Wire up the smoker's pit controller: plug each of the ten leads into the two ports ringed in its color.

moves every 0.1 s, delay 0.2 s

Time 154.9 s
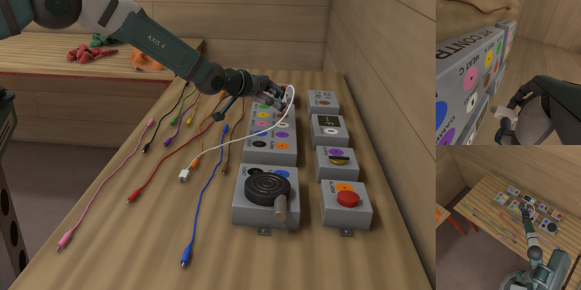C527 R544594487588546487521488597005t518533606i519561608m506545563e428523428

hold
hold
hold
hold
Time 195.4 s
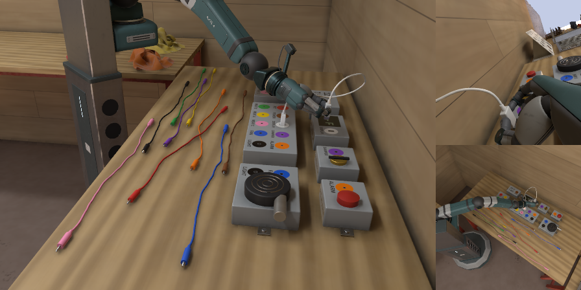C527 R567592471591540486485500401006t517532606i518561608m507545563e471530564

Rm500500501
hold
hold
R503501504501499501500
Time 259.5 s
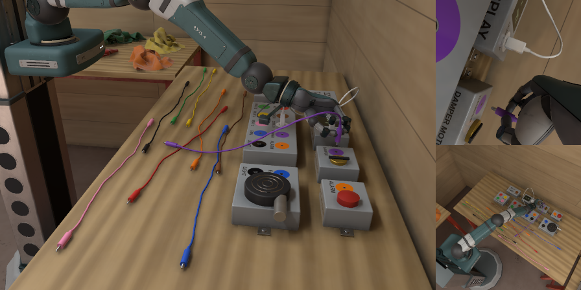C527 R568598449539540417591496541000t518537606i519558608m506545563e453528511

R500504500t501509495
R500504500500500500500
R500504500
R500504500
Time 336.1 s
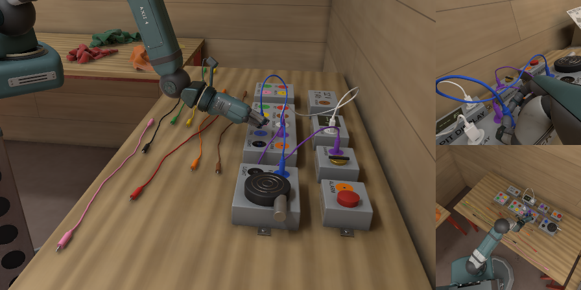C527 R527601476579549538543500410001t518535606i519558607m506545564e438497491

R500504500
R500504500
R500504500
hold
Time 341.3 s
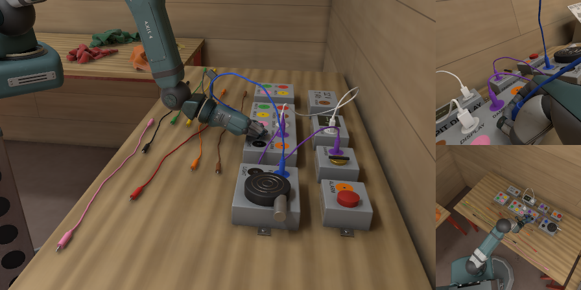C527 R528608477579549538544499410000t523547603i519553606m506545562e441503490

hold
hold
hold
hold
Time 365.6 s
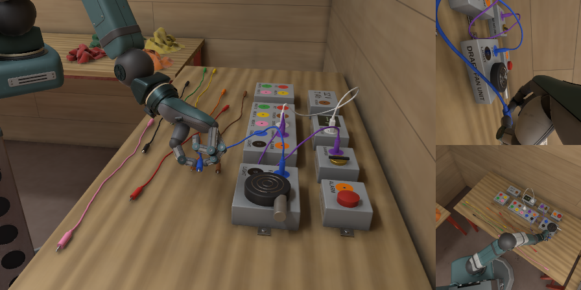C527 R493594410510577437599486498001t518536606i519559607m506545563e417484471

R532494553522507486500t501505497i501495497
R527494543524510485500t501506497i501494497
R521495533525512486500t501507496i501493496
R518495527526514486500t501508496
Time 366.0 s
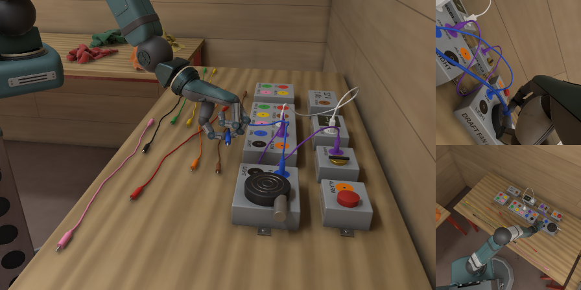C527 R506592434522589461594470484001t518536606i519558607m506545563e420482480

R517495525526514486500i501492496
R517496525526514487500
R516496524526514487500
R515497524526514487500
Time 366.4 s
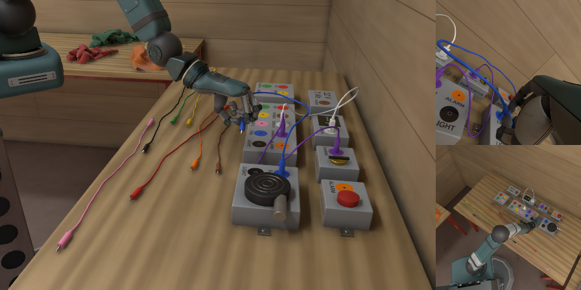C527 R514590446536593489581464454001t518536606i518558607m506545563e422481484

R515497523527514488500
R515498523527513488500
R514500522526513489500
R512506520524511490500
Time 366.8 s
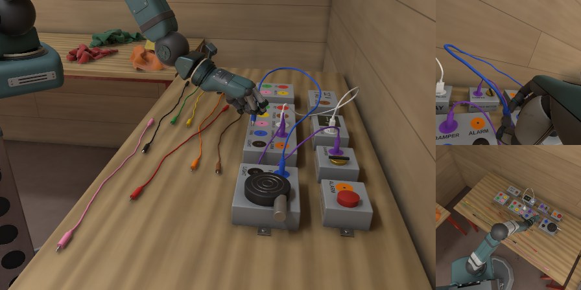C527 R521588457552584516563475426001t518536606i518558607m506545563e424482487

R510513517521510492500
R508519512515507494500
R505520508510505496500t500506497i501495497
R502513504t500503498i500497498
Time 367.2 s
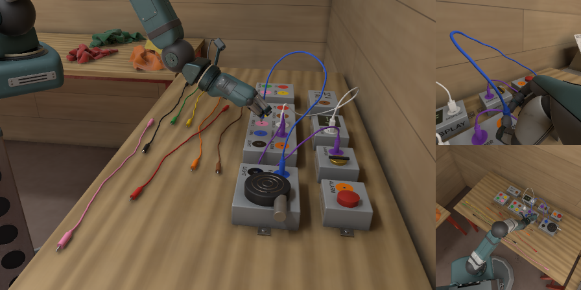C527 R526591465566569531548494412001t518536606i518558607m506545563e428486489

hold
R499500500500500500500
hold
R500500500
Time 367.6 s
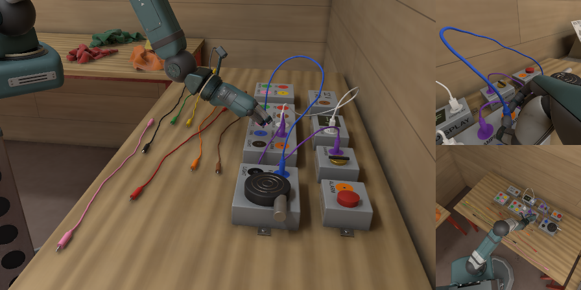C527 R527596467568565533545499411001t518535606i518559607m506545563e432490489

hold
R500500501
R500501506500499500500
R500502512501498499500
R500504518501498499500
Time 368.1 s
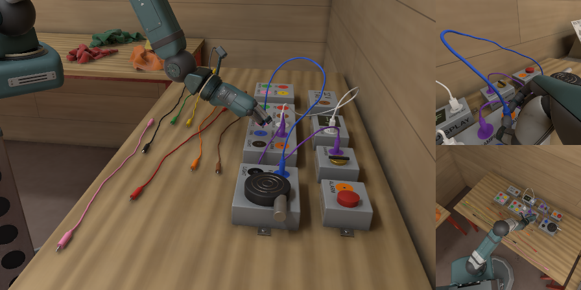C527 R527596467568565534545499411001t518535606i518558607m506545563e432490489

R499507521501497499500
R499511516500498499500
R500514509500499499500
R501512503
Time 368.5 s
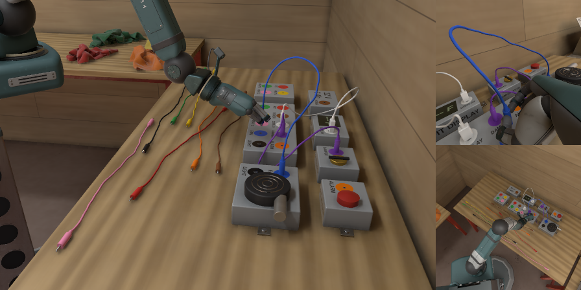C527 R527598475568564537548499412001t518535606i518558607m506545563e433490491

R501508501
R500505500
R499505500500500500500
R500504500
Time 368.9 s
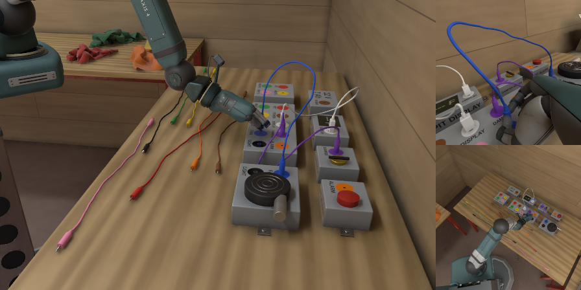C527 R527602476568563537549499413001t518535606i518558607m506545563e436494491

R500504500
hold
Rt500504499
Rt500505498i501495498
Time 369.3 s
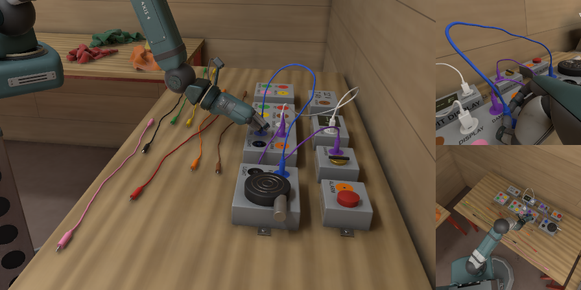C527 R527604476568563537549499413001t518535606i518559607m506545563e437495491

Rt500506498
Rt500507497i501493497
Rt500508496
R501501501t501508496i502492496
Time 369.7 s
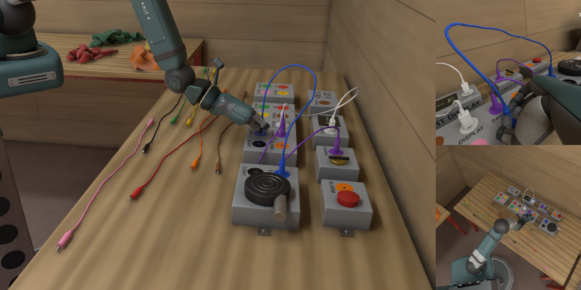C527 R527604476568563537549499413001t518536606i518559607m506545563e437495491

hold
R499502501
hold
R499502499t500507497
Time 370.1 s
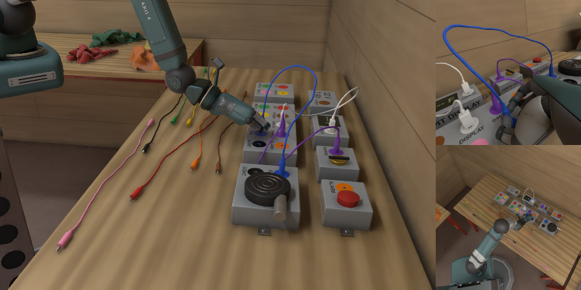C527 R527604476568563537549499413001t518536606i519558607m506545563e437495491

R500502498t500508496
R501501499
hold
R501501501
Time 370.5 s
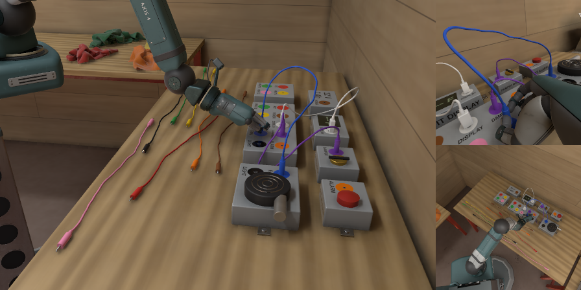C527 R527604476568563537548499413001t518536606i520558607m506545563e437496491

hold
R500501500
R499501499
hold
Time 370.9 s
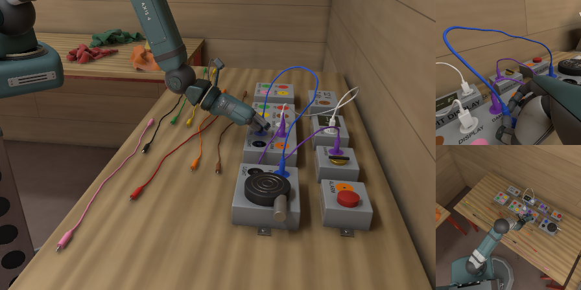C527 R527604476568563537549499413001t518536606i520558607m506545563e437496491

R500501500
hold
hold
R499503500
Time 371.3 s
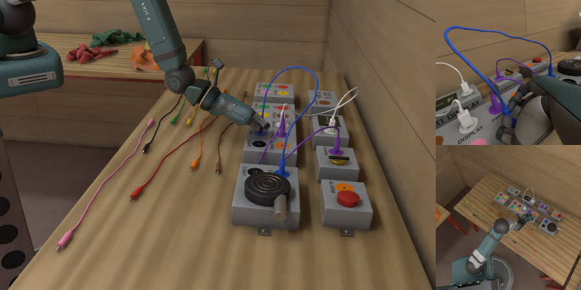C527 R527604476568563537548499413001t518536606i520558607m506545563e437496491

R499505500t502515492i502486492m500500501
R499506501t503524484i504479485
R499506501t503527480i505476481
R499504500t503523483i505481486
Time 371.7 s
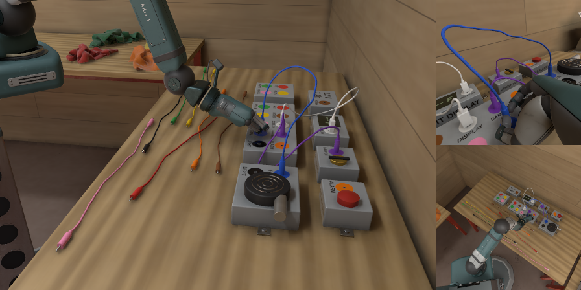C527 R527605476568563537548499413000t519538605i519556606m506545563e437496491

R499503499t503522484m500500499
R500502500t499500503i500499503m500499511
Rt500503498i501496499m500499510
Rt502515490i503486492m500499505
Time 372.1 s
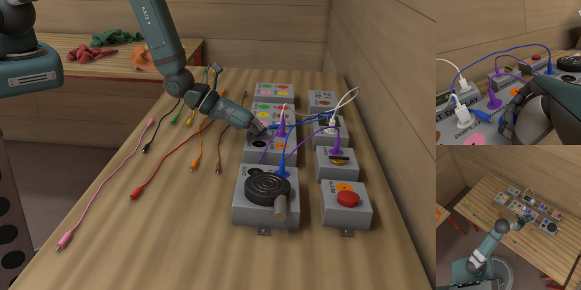C527 R526607476568563537548499412000t519543605i519553606m506545564e438497491

Rt504525480i505478482m500500497
R497497499m500500497
R493493496500501500500t503521483i504482485m500500498
R486489492500502500500t503517486i504485488
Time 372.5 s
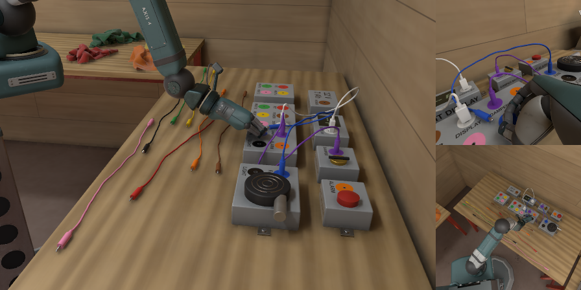C527 R526607476568563537548499413000t518543606i519552607m507544570e438497491

R477486488500503500500t501504494i502496495m500500502
R466488482500505501500t499491500i499509500
R456492475499506502500t499486501i499513502m500500505
R450495472499507503500
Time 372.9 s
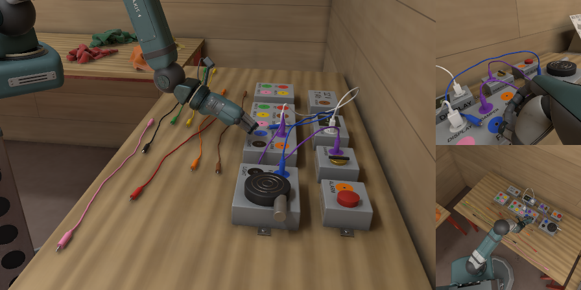C527 R519602472569563534545499411000t519542605i521552605m507543570e434493490

R447496471500508503500t499493501i498506501
R451497473500508503500t500499500i499501500
R457498476500508503500
R467498481500506502500t500501500i500499500
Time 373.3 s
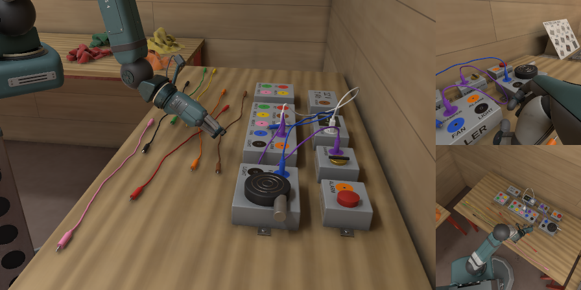C527 R498600460570566526535500406010t517529606i518565608m507543574e426485484

R476499486499505501500i500499500
R485500491i500499500
R494500495500501501500
Rt500501500i500499500
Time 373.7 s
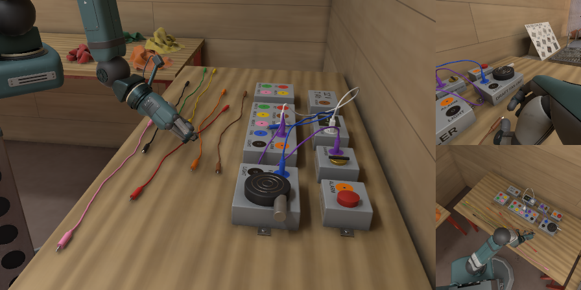C527 R485599452571568520527500404008t517530606i518564608m507543574e420481480

hold
hold
B504500500
B516500500
B531500501
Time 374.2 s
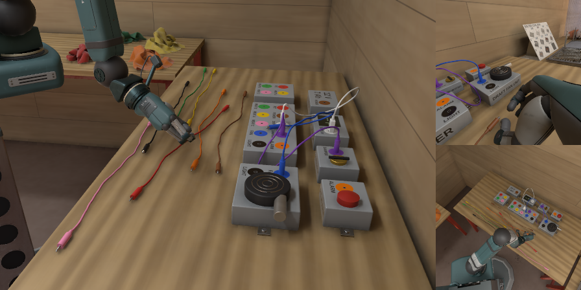C527 R485599452570568519526500404007t517531606i518563608m507543574e419481480

R502501502500500500500 B545500501
B554500501
B559500501
B560500501
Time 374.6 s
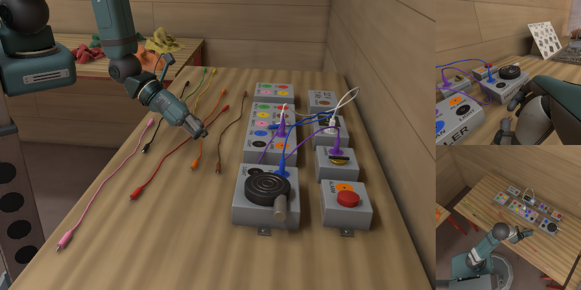C527 R494599459570568519527500404007t517531606i518563608m507543574e428481487

B555500501
B546500501
B534500501
B519500500
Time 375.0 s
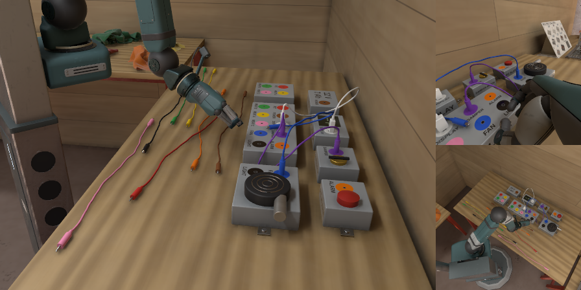C527 R514600474570568520527500404007t517531606i518563608m507543574e448481502

hold
hold
hold
hold
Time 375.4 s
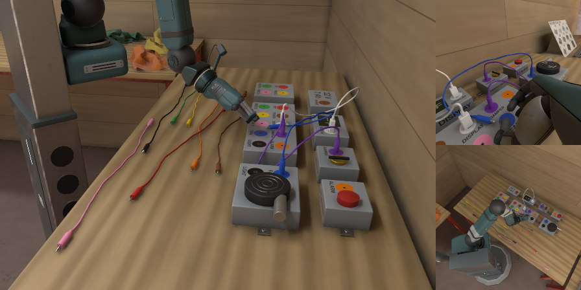C527 R522600480570568520527500404007t517531606i518563608m507543574e456481507

hold
hold
R505504500
R511508501500499500500
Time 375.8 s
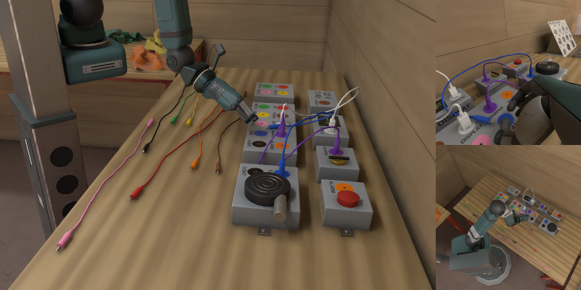C527 R521599479570568520527500404007t517531606i518563608m507543574e456481507

R514511501500498500500
R515511501500498500500
R516512501500498500500
R516512502500498500500
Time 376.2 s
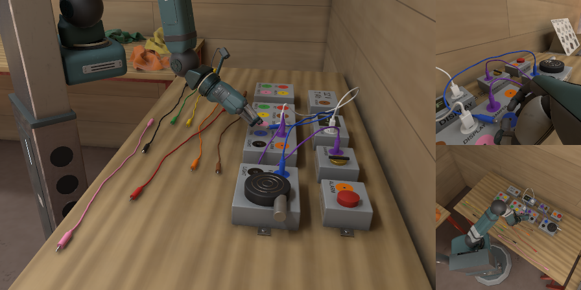C527 R525602480570568521528500404007t517531606i518563608m507543574e459484507

R516512503500498500500
R515511504500498500500
R511507503
R506503501500499500500
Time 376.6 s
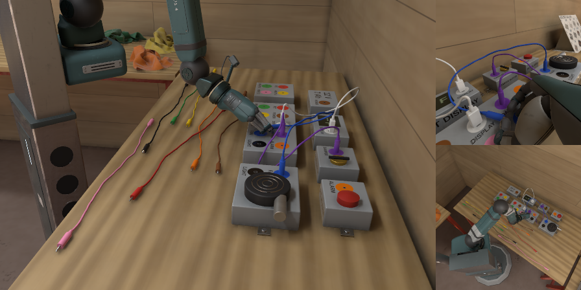C527 R532607481569568523531500405007t517531606i518563608m507543574e464489506

R502501501
hold
Rm499500500
Rt500504500i500495500
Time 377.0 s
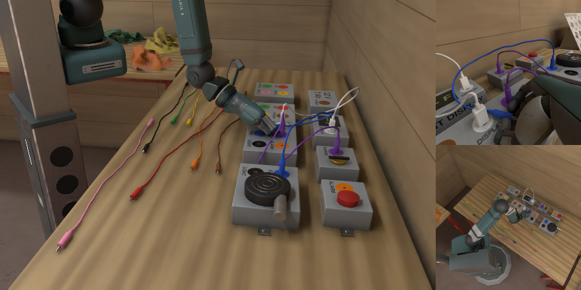C527 R535609481569568524533500405007t518531606i518563608m507543574e466491506

hold
Rt500504500i500495500
Rt500498500i501495500
Ri501495500
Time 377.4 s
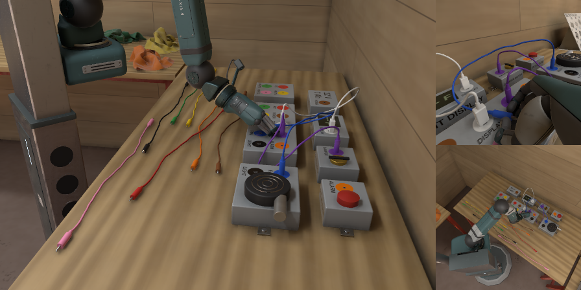C527 R535609482569568524533500406003t518533606i518560608m506543574e466491506

Rt500501499i500498499
Rt500506497i500497497m501500497
Rt501509496i501495496
Rt501506497i501496497m500500497
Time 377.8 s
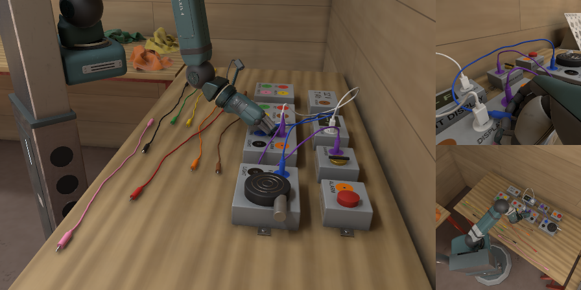C527 R535609482569568524533500406002t518532606i519556608m506543574e466491506

R499500499t501506498i501495498m500500497
R498499499i501494498m500500497
R495498499500501500500m500500497
R492497498t500505498i501495497m500500497
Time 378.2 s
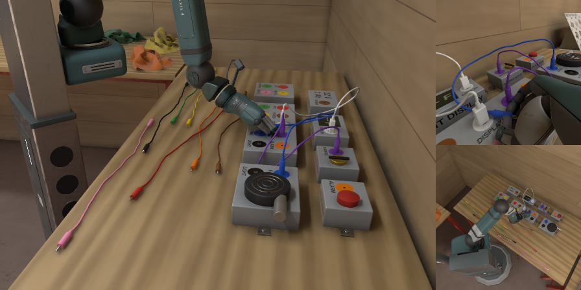C527 R535609482569568524533500406000t518535605i519557607m506544571e466491506

R490494497500502500500t500503499i500497498m500500497
R488492496m500500497
R489489497500502500500m500500497
R491487498m500501498
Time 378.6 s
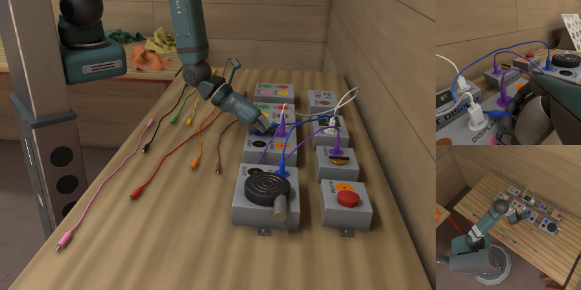C527 R532608481569568523531500405000t518535606i519557608m506544567e464489506

R493486498500501500500
R494487498500501500500
R496492499
hold
